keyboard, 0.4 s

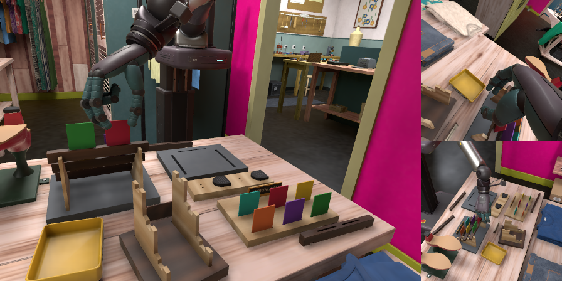R -152 148 449, 9 98 -20, -82 -4 -57, 31, tips 15 24 124, 23 69 125, 6 70 125, -10 40 66, -21 39 60. Base. Camera 355, 2 36 93, 100 -6 0

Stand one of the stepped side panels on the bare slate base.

> r1 w1 B 45 1 0.0
